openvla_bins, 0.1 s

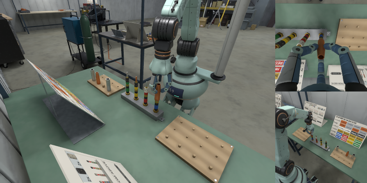R 92 -10 615, -2 83 56, 27 54 -80, 18, tips 0 -17 146, 15 8 146, -15 8 146. Base. Camera 496, 2 -83 -56

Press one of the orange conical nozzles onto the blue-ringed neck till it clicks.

128 129 129 128 128 128 5 128 128 128 128 128 128 128 128 128 128 128 128
